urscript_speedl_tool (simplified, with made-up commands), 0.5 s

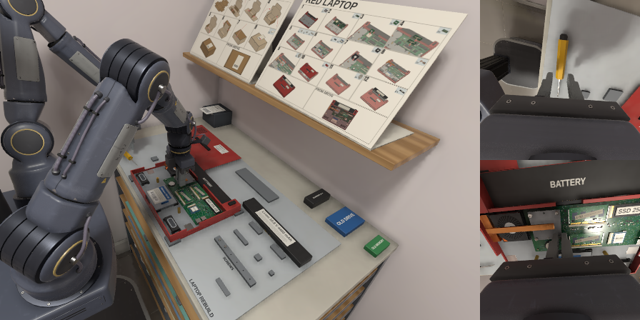R -144 574 703, 0 100 0, 59 0 -81, 5. L -383 565 870, 0 100 0, 72 0 69, 29. Base. Camera 620, 5 55 83, 100 -10 0

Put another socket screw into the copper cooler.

right: speedl(in_tool([0.000, 0.000, 0.002, 0.00, 0.00, 0.00]), a=5)
right: rq_move(208)
left: speedl(in_tool([0.000, 0.000, 0.000, 0.00, 0.00, 0.00]), a=5)
left: rq_move(188)
set_base([0.000, 0.000, 0.000])
